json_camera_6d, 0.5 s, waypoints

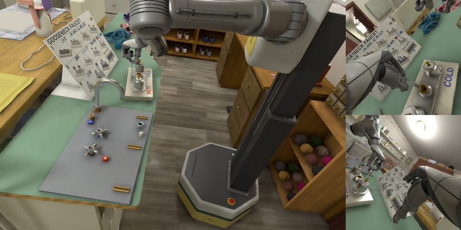R -186 -481 1197, -50 86 13, -44 -12 -89, 104, tips 9 -10 133, 25 112 135, 6 113 135, -11 113 131. L -202 -259 1030, -19 71 68, 82 50 -29, 0, tips 18 -43 122, 20 -60 124, 7 -48 68, -11 -46 60. Base. Camera 1479, 12 -75 -66
{"right": {"position": [-0.186, -0.481, 1.197], "rotation": [0.750, 0.501, -0.433, -0.437, -0.116, -0.892], "gripper": 0.104, "thumb": [0.009, -0.010, 0.133], "index": [0.025, 0.112, 0.135], "middle": [0.006, 0.113, 0.135], "ring": [-0.011, 0.113, 0.131]}, "left": {"position": [-0.202, -0.259, 1.030], "rotation": [0.546, -0.498, 0.674, 0.816, 0.498, -0.293], "gripper": 0.000, "thumb": [0.018, -0.043, 0.122], "index": [0.020, -0.060, 0.124], "middle": [0.007, -0.048, 0.068], "ring": [-0.011, -0.046, 0.060]}, "base": [0.000, 0.000, 0.000]}

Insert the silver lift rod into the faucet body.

{"right": {"position": [-0.186, -0.482, 1.197], "rotation": [0.750, 0.501, -0.432, -0.437, -0.115, -0.892], "gripper": 0.104, "thumb": [0.009, -0.010, 0.133], "index": [0.025, 0.112, 0.135], "middle": [0.007, 0.113, 0.135], "ring": [-0.011, 0.113, 0.131]}, "left": {"position": [-0.203, -0.250, 1.038], "rotation": [0.546, -0.498, 0.674, 0.816, 0.499, -0.292], "gripper": 0.000, "thumb": [0.019, -0.051, 0.118], "index": [0.021, -0.051, 0.119], "middle": [0.007, -0.048, 0.068], "ring": [-0.011, -0.045, 0.061]}, "base": [0.000, 0.000, 0.000]}
